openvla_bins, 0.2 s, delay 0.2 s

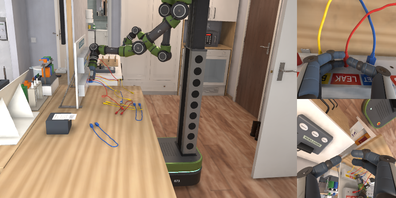R -217 -408 2467, -23 97 2, 84 21 -50, 21, tips 0 -20 130, 12 18 131, -12 19 131. L -426 -137 2033, -14 94 30, 7 31 -95, 2, tips 0 8 126, 12 -11 130, -12 -11 130. Base. Camera 1429, 5 -95 -31

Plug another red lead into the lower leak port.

128 128 128 128 128 128 43 128 128 128 128 128 128 128 128 128 128 128 128 128 128 128 49 128 132 129 128 125 128 128 126 128 128 128 128
